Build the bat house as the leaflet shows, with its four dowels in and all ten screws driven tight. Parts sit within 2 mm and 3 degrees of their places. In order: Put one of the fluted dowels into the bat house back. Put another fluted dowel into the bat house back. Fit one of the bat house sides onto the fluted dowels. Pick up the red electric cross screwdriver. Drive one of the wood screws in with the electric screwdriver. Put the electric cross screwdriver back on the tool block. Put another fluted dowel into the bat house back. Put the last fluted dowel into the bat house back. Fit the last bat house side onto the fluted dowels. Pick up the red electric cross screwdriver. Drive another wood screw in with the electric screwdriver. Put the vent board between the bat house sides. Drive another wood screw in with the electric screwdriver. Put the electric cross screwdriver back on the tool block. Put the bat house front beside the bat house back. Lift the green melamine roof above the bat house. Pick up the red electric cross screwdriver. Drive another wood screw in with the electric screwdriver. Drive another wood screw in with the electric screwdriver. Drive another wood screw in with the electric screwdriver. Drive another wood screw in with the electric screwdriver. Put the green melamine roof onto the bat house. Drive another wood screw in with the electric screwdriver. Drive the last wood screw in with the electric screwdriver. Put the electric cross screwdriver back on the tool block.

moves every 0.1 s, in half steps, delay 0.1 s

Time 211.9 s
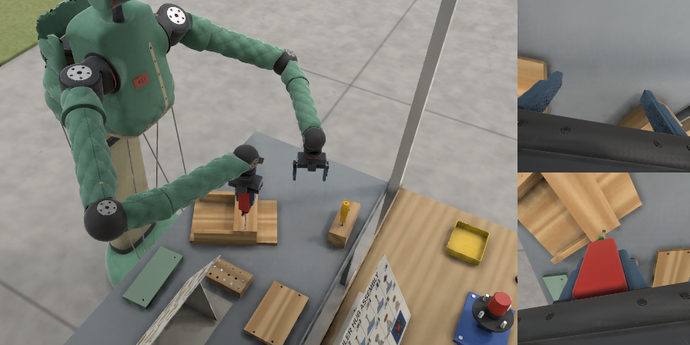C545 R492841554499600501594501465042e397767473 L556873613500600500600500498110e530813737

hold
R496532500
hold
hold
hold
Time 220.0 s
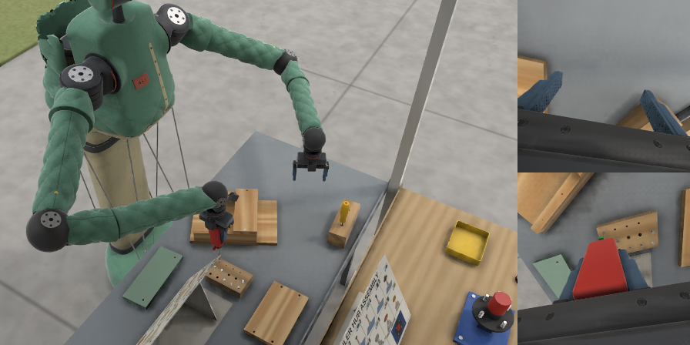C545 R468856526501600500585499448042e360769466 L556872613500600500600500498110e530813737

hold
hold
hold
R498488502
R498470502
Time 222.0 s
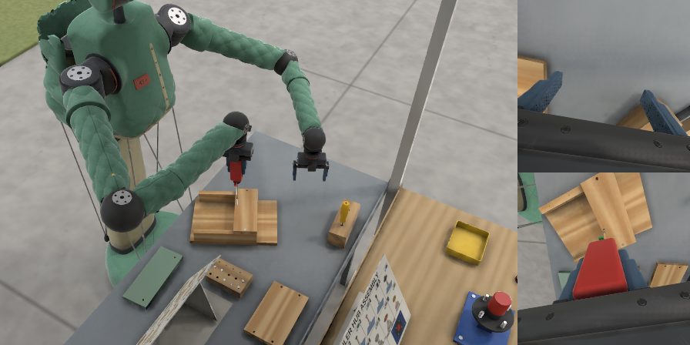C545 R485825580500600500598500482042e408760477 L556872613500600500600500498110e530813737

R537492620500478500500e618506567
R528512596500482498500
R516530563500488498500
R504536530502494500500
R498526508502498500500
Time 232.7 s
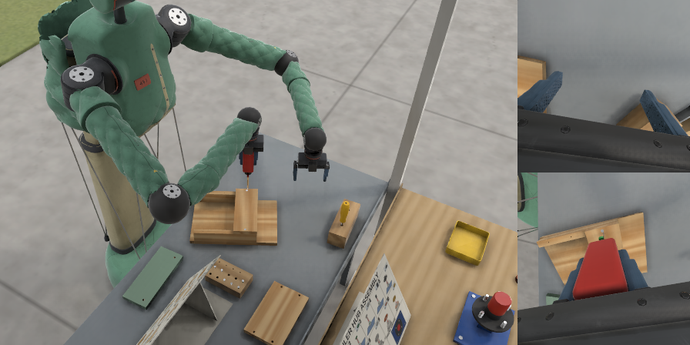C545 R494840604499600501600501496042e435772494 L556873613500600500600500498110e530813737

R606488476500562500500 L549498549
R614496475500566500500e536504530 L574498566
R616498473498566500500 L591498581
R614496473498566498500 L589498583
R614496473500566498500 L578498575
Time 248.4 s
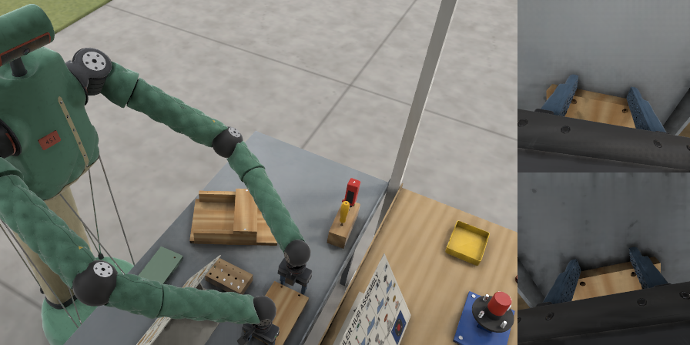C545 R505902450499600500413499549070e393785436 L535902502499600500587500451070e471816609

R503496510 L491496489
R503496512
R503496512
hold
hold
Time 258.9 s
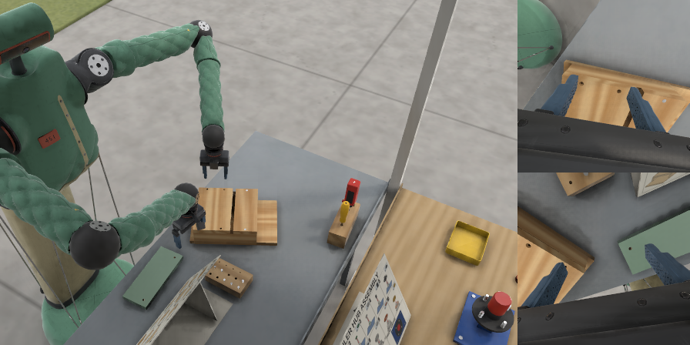C545 R441870536500600500441500420110e399750438 L461870612500600500600500498070e437775730

R452500469500432500500e483486481
R452498469500432500500e481484479
R452496469500432500500e485478485
R452498469500432502500e485480485
R454498469500432502500e485480485
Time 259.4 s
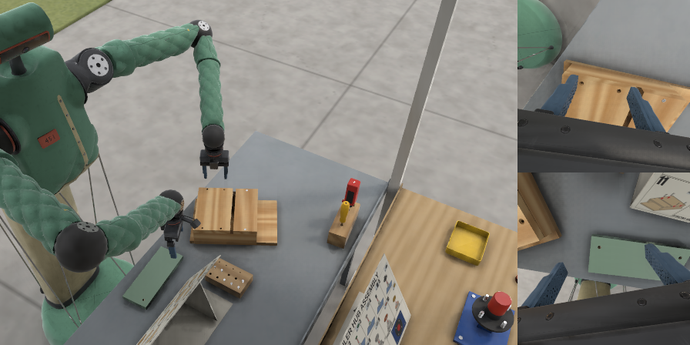C545 R429870528500600500498500400110e394743432 L460870612500600500600500498070e437775730

R454498469500432500500e474504472
R452500469500432500500e464516460
R450500469500432500500e458532457
R452498469500432500500e457524455
R454500469500432500500e456530459
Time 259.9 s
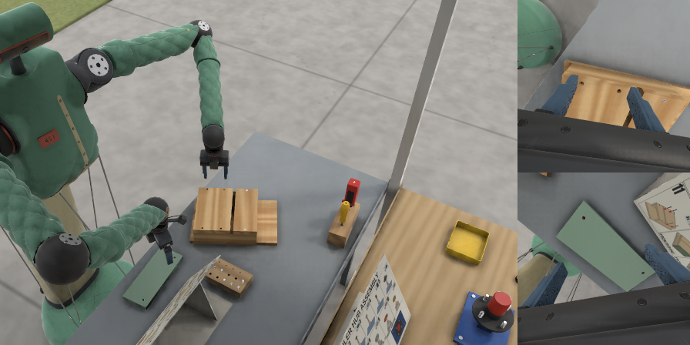C545 R418870520500600500556500417110e386743423 L460870612500600500600500498070e437775730

R454502469500434500500e454528459
R459522476500444502500e464542468
R469540480500456500500e469560476 Le504510494
R481544489500474500500e481558485
R490530493
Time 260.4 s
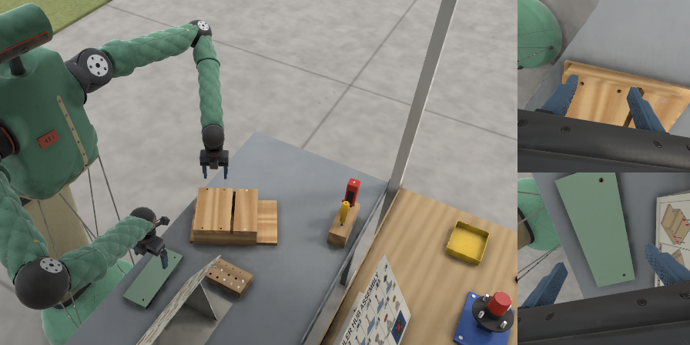C545 R409876514500600500589500454110e375753413 L460870612500600500600500498070e437775730

R496516500
R498504502500500500500
hold
hold
R496510498
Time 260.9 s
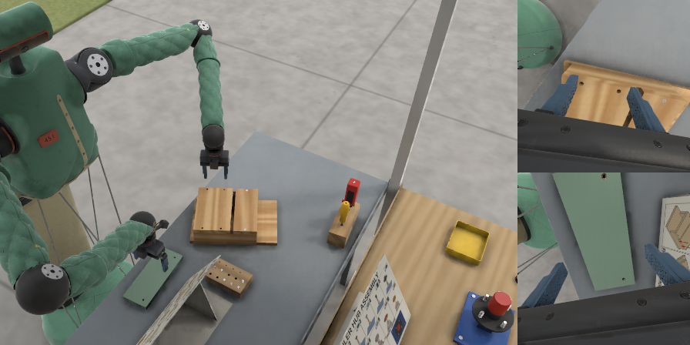C545 R409879514500600500590500456110e374757413 L461870612500600500600500498070e437775730

R496524498
R496538500e496548500
R498546500e486570497
R496554500e488570499
R496554500
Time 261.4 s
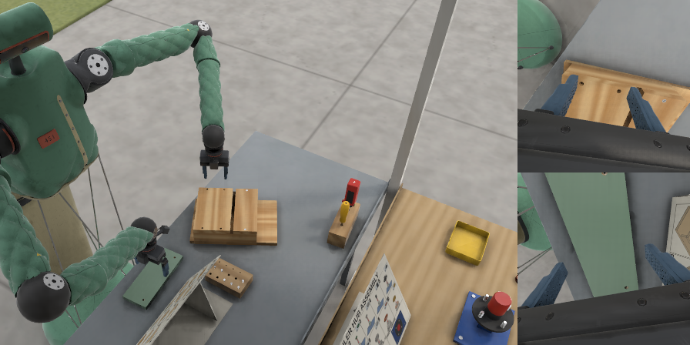C545 R408890514500600500590500456110e371769412 L461870612500600500600500498070e437775730

R496552500
R498548500
R498538500
R498524500
R498510500
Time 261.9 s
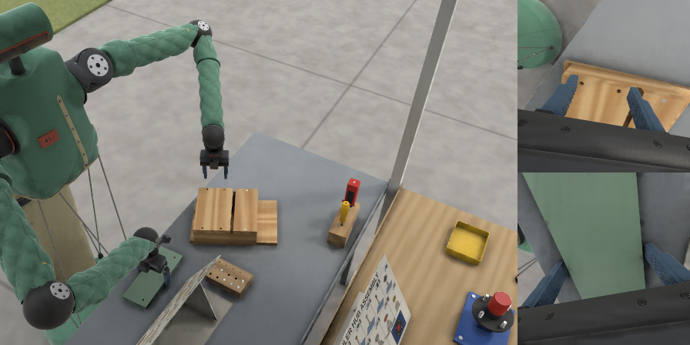C545 R408900514500600500590500456110e372777414 L461870612500600500600500498070e437775730

hold
hold
R496498498500498500460 L498496500500500500475
R496498498500498500460
R498498500500500500460
R498498500500500500490
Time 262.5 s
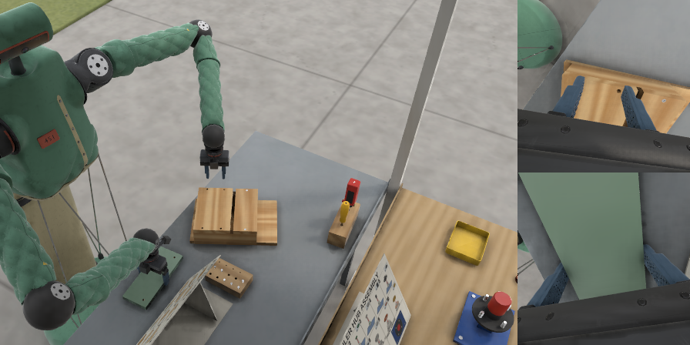C545 R408902513500600500590500456099e372778414 L461870612500600500600500498045e437775730

R498496500500500500490
R498484500500500500490
R498466500e506478500
R498440500e504458494
R498418500e501444490 L496496498500502498500
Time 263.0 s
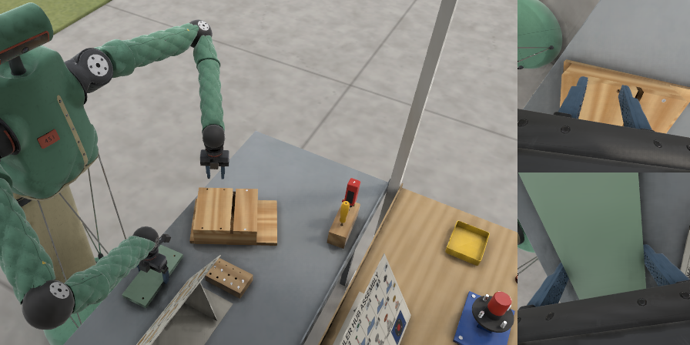C545 R408896514500600500590500456099e372774413 L461870612500600500600500498045e437775730

R504400502502502500500e497436488 L498488494496508494500
R518394507504504504500e502436494 L503476482493516490500
R553418521511512515500e519460509 L521464455487530477500
R590448535521522523500e537490526 L538456426480544467500
R614470545527526526500e546516537 L551450409476554461500
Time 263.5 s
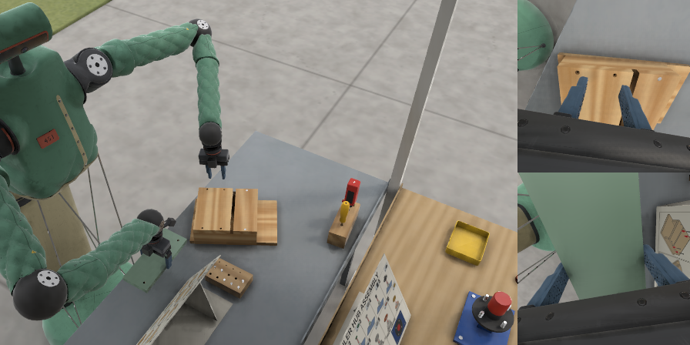C545 R416876517493600506587509451099e372762411 L464865606511599492598488482045e437774730

R618476545527526526500 L554448407476554461500
R618476545527526526500 L550446405474556458500
R616474545527528526500 L546444406474556458500
R613474547527528526500 L544442406474554458500
R617474547527528526500 L544444404474554458500
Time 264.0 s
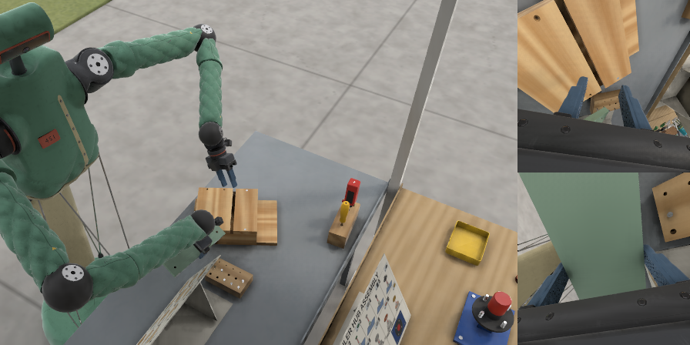C545 R446870529474591532567541438099e383770421 L478852582533586461568450447045e441777726

R614476545527526526500 L541464410478546465500
R608476542525524523500 L537486420484536473500
R592480535521520519500 L527504442491520483500
R574482528517518515500 L516510465494508494500
R547486519511512511500 L501506486
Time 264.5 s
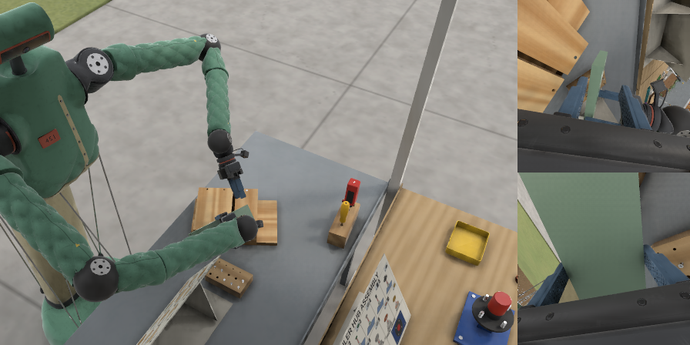C545 R474865540465575556542566438099e394784437 L488847563536571440536430438045e446784719

R525488512506508506500 L496500496
R508494504 L494496500500500498500
R500496500
hold
hold
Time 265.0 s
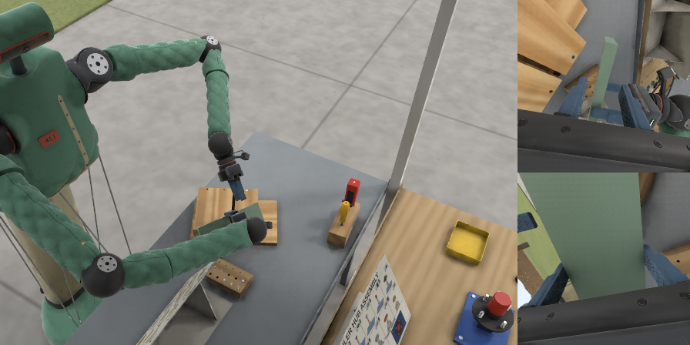C545 R479863542465571561536570438099e397787442 L488848562536571439535429439045e446786718

hold
hold
R496496500502500500500 L503508490
L507520478
L512532467
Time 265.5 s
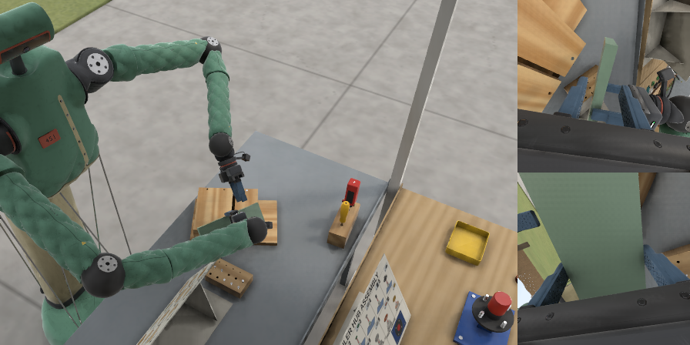C545 R480863542465571561536571439099e397787442 L489850561536570439535429439045e447787717

L516538465
L514534469
L509522479
L503508488
hold
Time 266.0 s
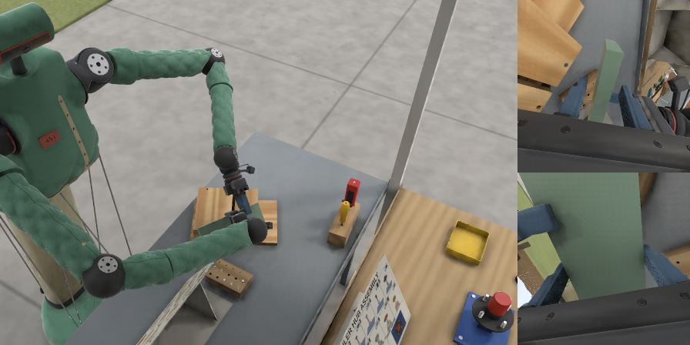C545 R480864542464571561536571439099e397787442 L493858554536571439535429439045e450795710

hold
hold
L496498500498500500460
L498498500498500500460
L498498500500500500460
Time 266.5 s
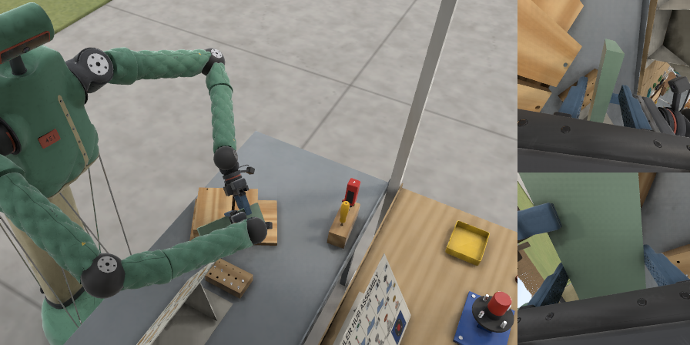C545 R480863542464571561536571439099e397787442 L493858554536570438535429440039e450796709

L496496498500500500472
hold
L496496498500500500500
hold
R498496500
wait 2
R498496502500500500511
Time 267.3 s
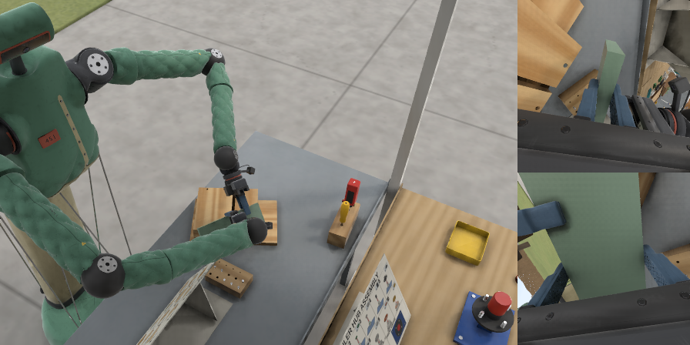C545 R480863542464571561536571439099e397787442 L493858554536570439536429439017e450796709

hold
R496496500
R496498498
R498492494
R505482484
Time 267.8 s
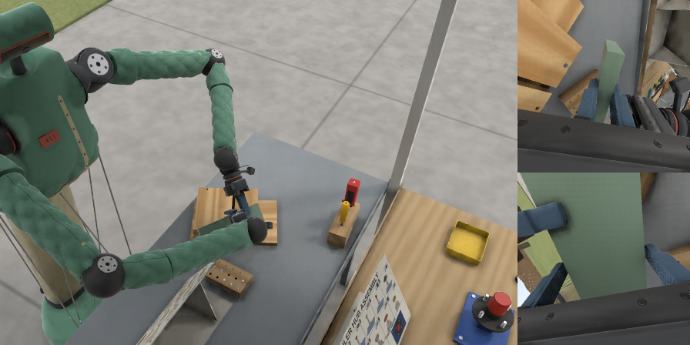C545 R480863542464571561536571439110e397787442 L493858553536570439535429439017e450796709

R512466473
R518452461e512476505
R520450459
R514462467
R505480482
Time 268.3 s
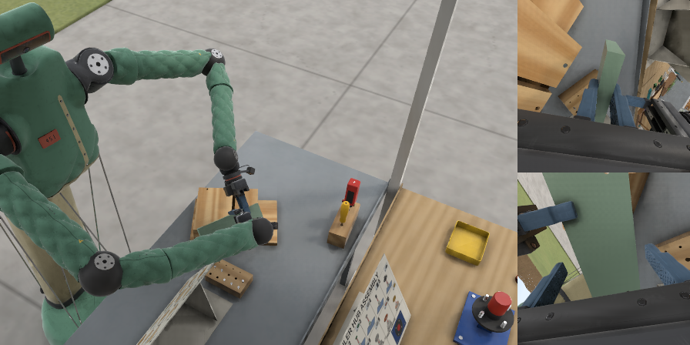C545 R484854534464571561536571439110e397782440 L493858553536570439535429439017e450796709

R500488494
R498494500
hold
hold
hold
B500503500
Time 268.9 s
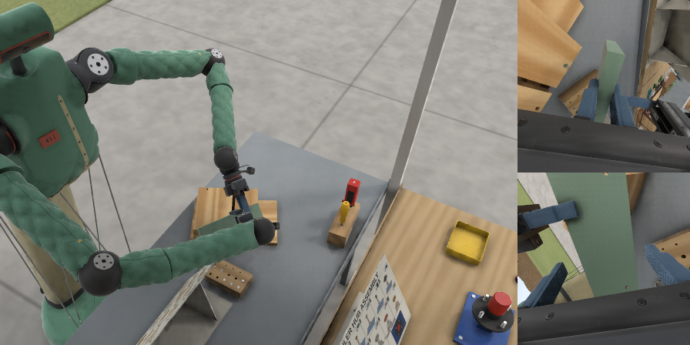C545 R485853533464571561536571439110e397781439 L493858553536570439535429439017e450796709

B500509500
B500514499
B500518499
B500523500
B500527500
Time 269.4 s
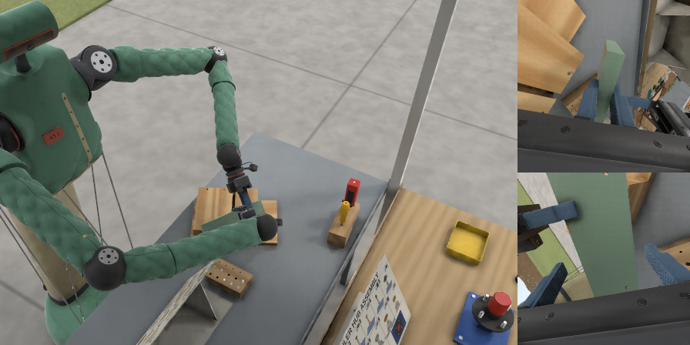C545 R488853538464571561536571439110e399781444 L496858559536570439535429439017e453796714

B500531500
B500535500
B500540500
L496496502 B500542499
B500544499
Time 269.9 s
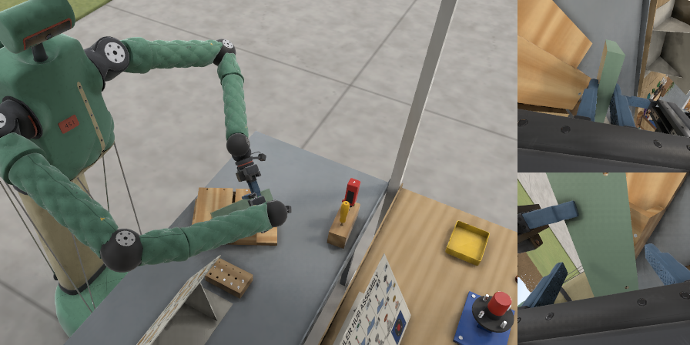C545 R497853553465571561535571439110e408781458 L505858574536570439535429439017e461796728

B500548500
B500549500
B500551500
B499552500
B499553499
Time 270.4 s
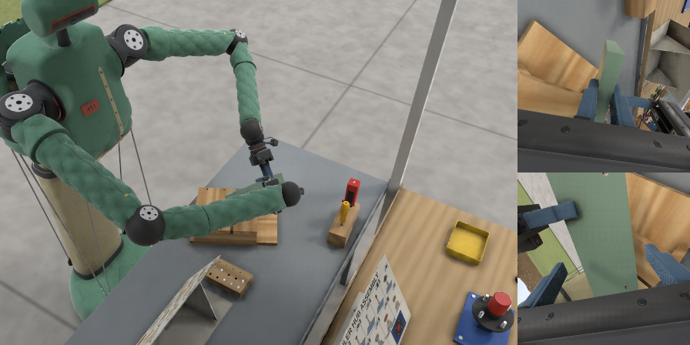C545 R509853575465571561535571439110e419781479 L517858596536570439535429439017e474796749

B500554499
B500554500
B500554500
B500553499
B500550500
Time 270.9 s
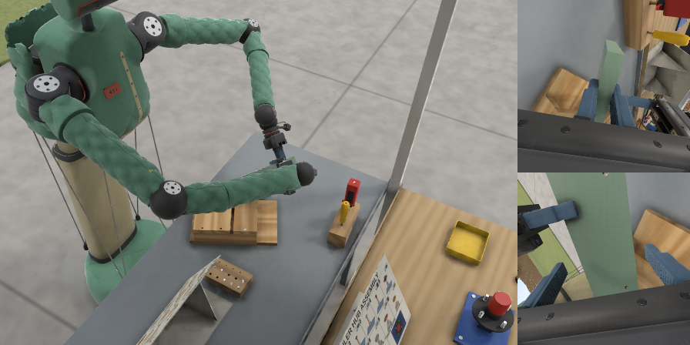C545 R523853599465571561535571439110e433781503 L531858619535570438535429439017e488796773

B500551500
B500548499
B500546499
B500542500
B500539500
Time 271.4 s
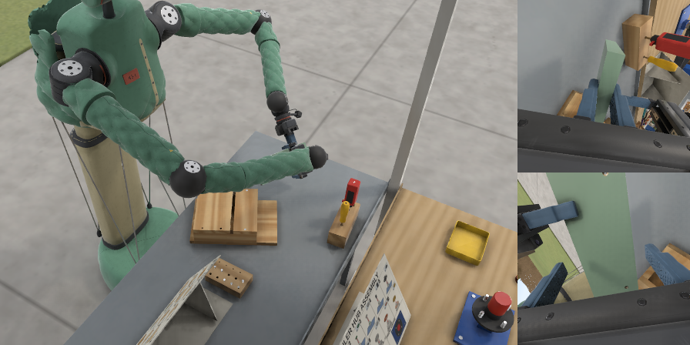C545 R535853620465571561535571439110e445781525 L543858640535570438535429439017e501796794

B500535500
B500532500
B500527500
B500523499
B500519499
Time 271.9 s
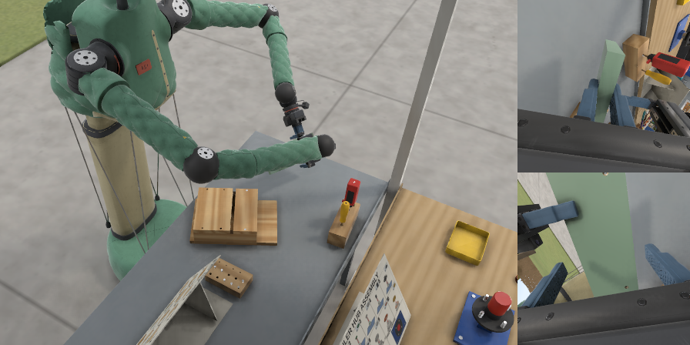C545 R543853634465571561535571439110e454781540 L551858655535570438535429439017e509796809

B500514500
B500509500
hold
hold
hold
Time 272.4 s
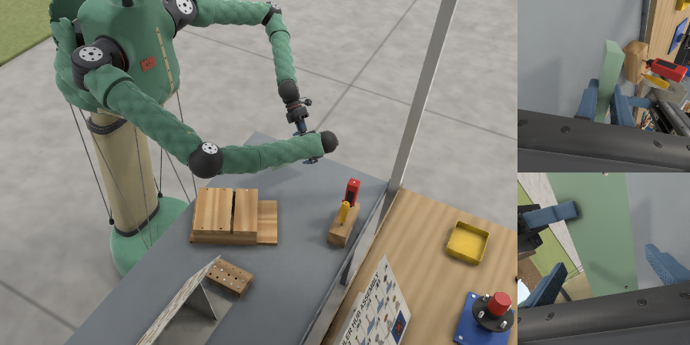C545 R546853639465571561535571439110e457781545 L554858659535570438535429439017e513796815

R505492490496504500460 L498496500500500500500
R519488479490512499460
R541480454480522499460
R556476433470532498476 L496496502
R571466414462540498500
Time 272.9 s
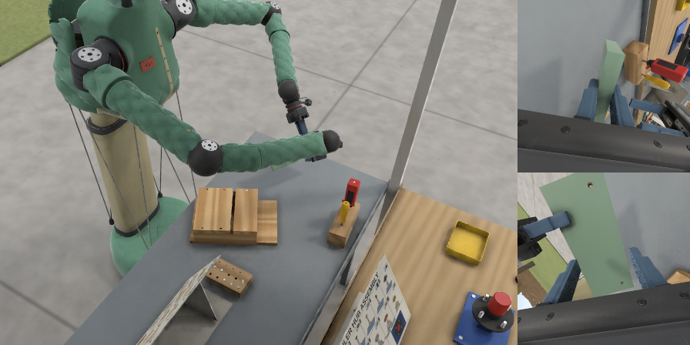C545 R552851632472577558528564428065e457776544 L554858659535571439535429438017e513796815

R578462402460544498500
R580460399458546498500
R580460397458546498500e538430540
R580460399458546498500
R580460397456546497500
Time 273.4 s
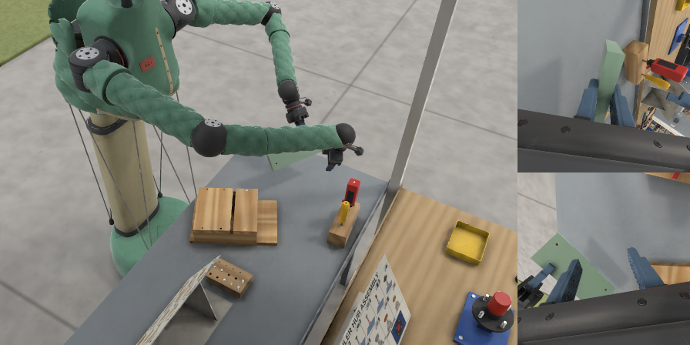C545 R573842607491594534495534406065e461757546 L554858659535571439535429438017e513796815

R576460396456546497500
R570466404460542498500
R553492423468534498500
R533520450478522499500
R514530473488512499500
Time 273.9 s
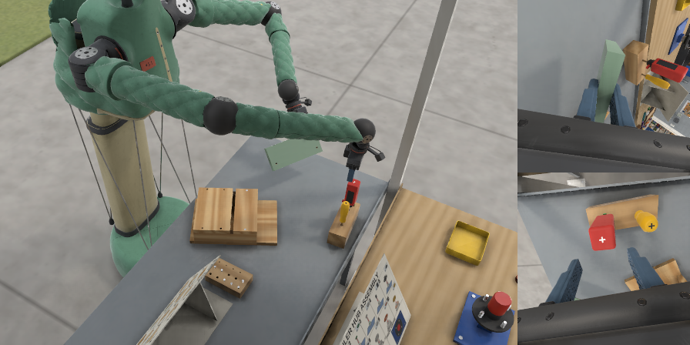C545 R591836584500600504461503408065e469745558 L554858659535571439535429438017e513796815

R503526490
R496514498
hold
hold
hold
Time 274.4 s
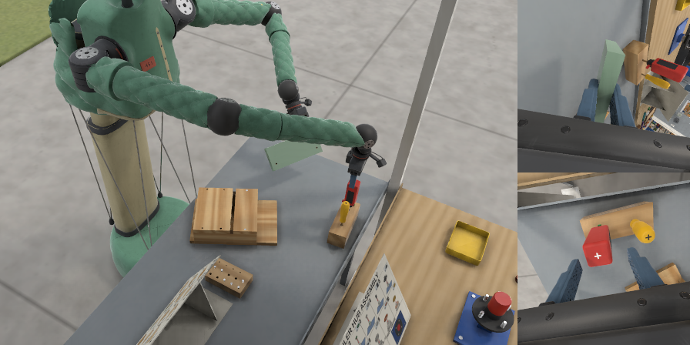C545 R593841582500600501458500409065e471748562 L554858659535571439535429438017e513796815

hold
R496498502
hold
R496496502
hold
hold
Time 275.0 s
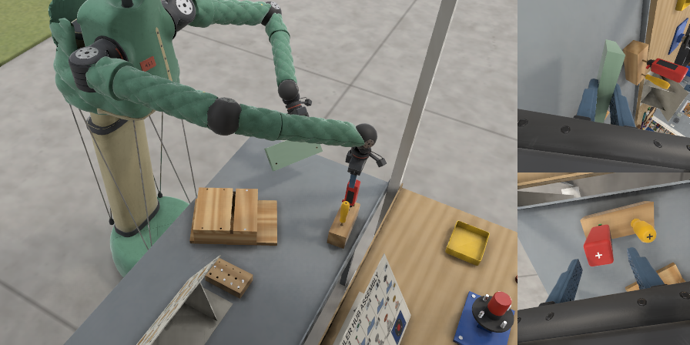C545 R593841582500600501458500409065e471748562 L554858659535571439535429438017e513796815

R498508504498504500500
R500522506496506500500
R500540508496506500500
R500546506496506500500
R498552502
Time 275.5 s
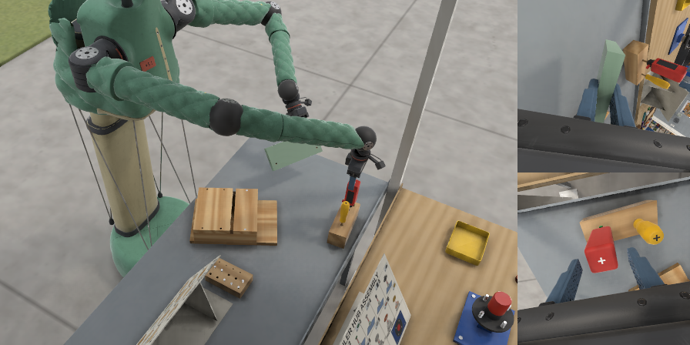C545 R594847584500600498455498411065e473751564 L554858659535571439535429438017e513796815

R496554500
R494554498
R494550500
R496536500
R496524502
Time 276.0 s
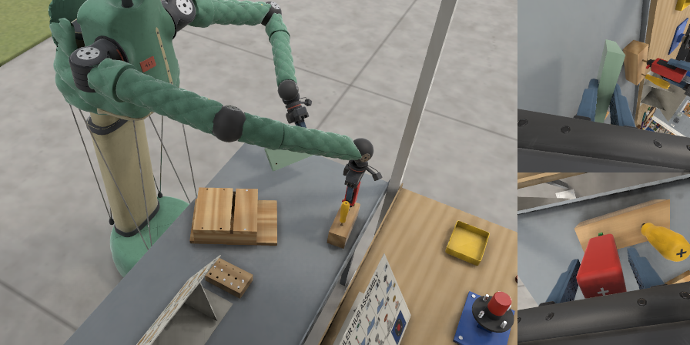C545 R594862584499600498454498411065e474761568 L554858659535571439535429438017e513796815

R496510502
hold
hold
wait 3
R496494498
hold
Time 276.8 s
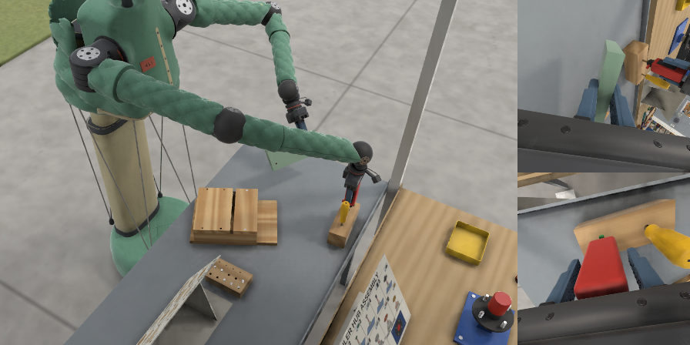C545 R594864584500600498454498411065e475763569 L554858659535571439535429438017e513796815

hold
hold
R496496498500500500460
R496496498500500500460
R494496500500500498460
R494496500500500498460
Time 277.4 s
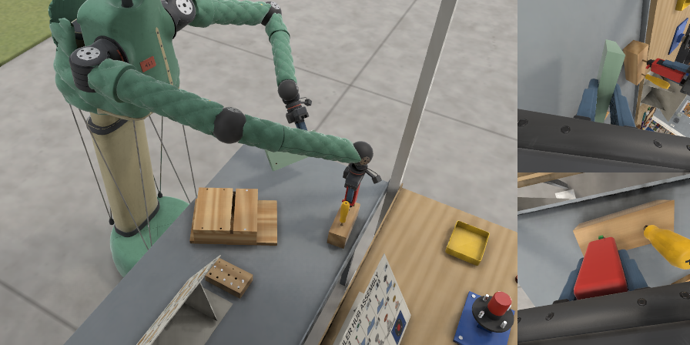C545 R594864584499600498454498411042e475763569 L554858659535571439535429438017e513796815

R496496500500500500490
R496496500500500500490
R496488502500500500490
R496474500
R496448500
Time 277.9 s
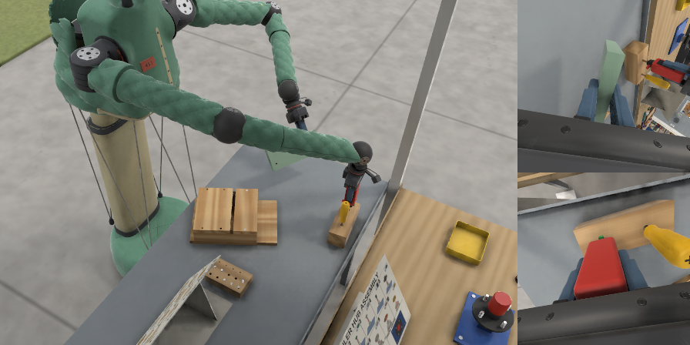C545 R594864584500600498454498411042e474763568 L554858659535571439535429438017e513796815

R496422500e509472517
R492406502
R486404505
R463426518
R432458538
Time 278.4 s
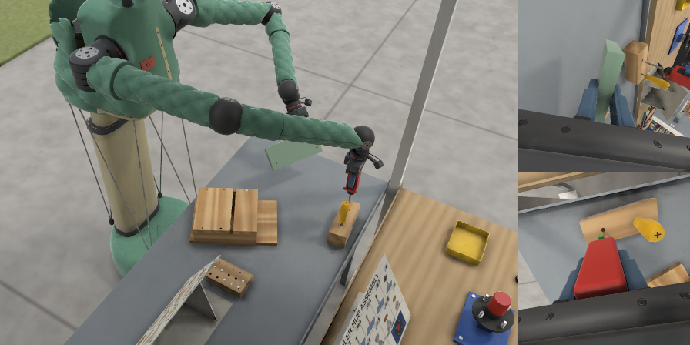C545 R592844585500600498454498411042e472749564 L554858659535571439535429438017e513795815

R413482551
R417492547
R434496538
R455498523
R473496514
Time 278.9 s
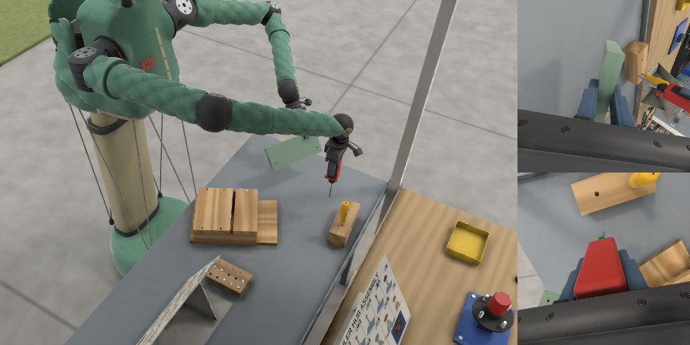C545 R574841595500600498454498411042e464737552 L554858659535571439535429438017e513796815

hold
hold
hold
B500502496
B499506485
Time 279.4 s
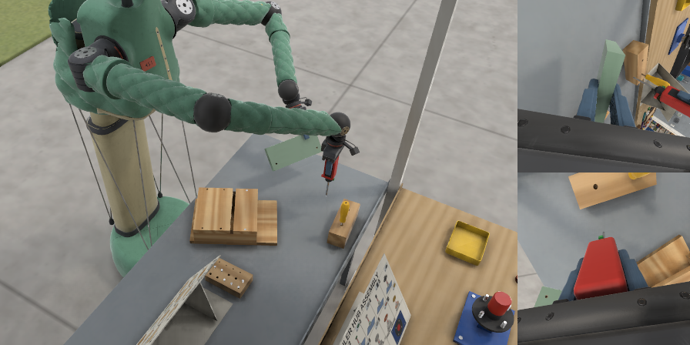C545 R572842596500600498454498411042e463736551 L554858659535571439535429438017e513796815

B497512469
B496518455
B496523442
B496526433
B496529426
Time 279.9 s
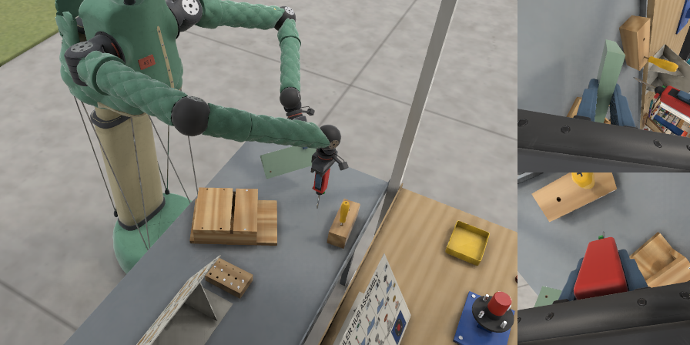C545 R559841575499600498441498419042e448736547 L551858640526571434525429434017e529795803

B496528429
B496526434
B496522442
B497518452
B498511470
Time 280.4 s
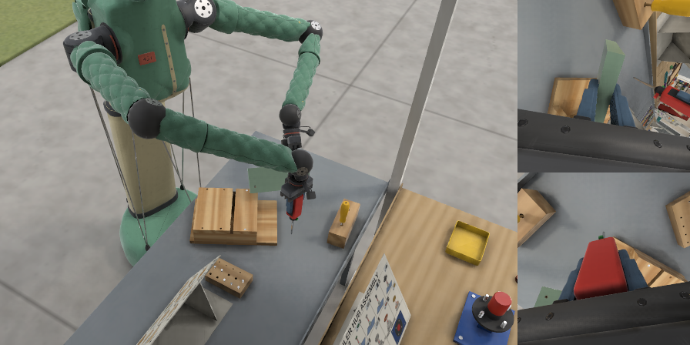C545 R533842546499600498424498435042e417736544 L540858611510571430509429430017e558796773

B499505486
hold
hold
hold
hold
hold
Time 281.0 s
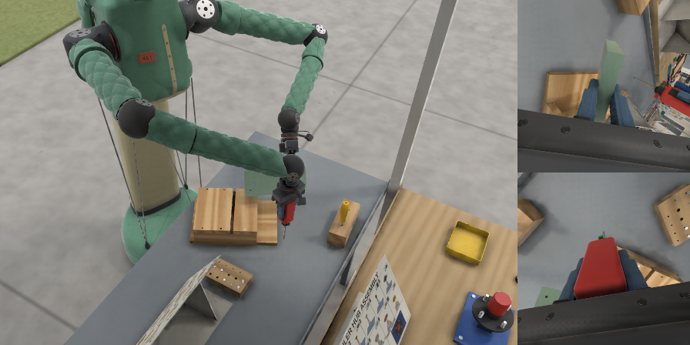C545 R528842542499600498421498438042e410736545 L537858606507571430506429430017e563796765

R486494493 L496496502500500500500 B500500500
R473494480500502500500
R452494459500506498500 L496496500
R435496442502508498500
R416496423502508500500
R409496417502508500500
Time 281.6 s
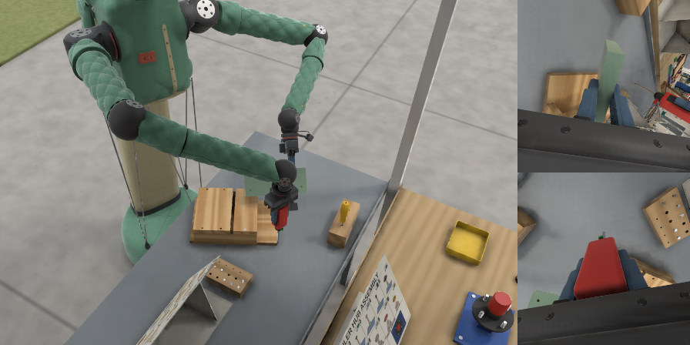C545 R520842534499600498419499441042e402735540 L537859606507571430506429429017e564796765

R407496416500510500500e439508474
R407496414500510500500e441510477
R411498419500510500500e445516479
R418504425500508500500e451520483
R437522444500506500500
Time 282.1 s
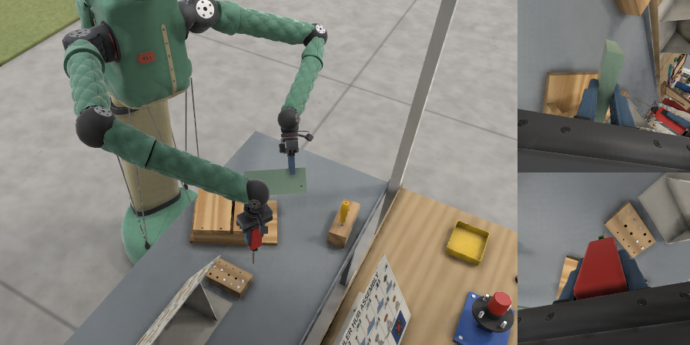C545 R497842512499600499415499448042e382735532 L537858606507571430506429429017e563795765

R460536464500504500500
R481536487500502500500
R492524496
R498508502
hold
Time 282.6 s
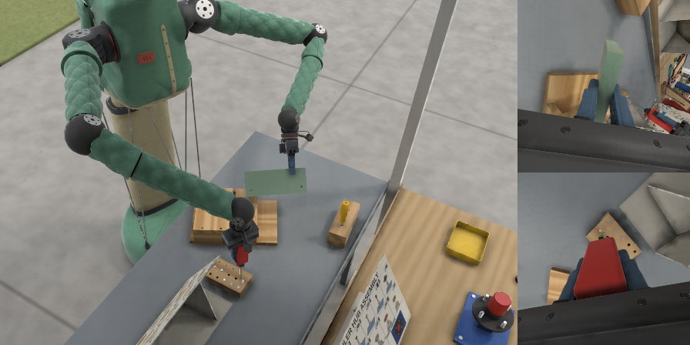C545 R488850503500600500413499450042e376739530 L537859606507571430506430429017e563795765

R496494502
hold
hold
hold
R504502504
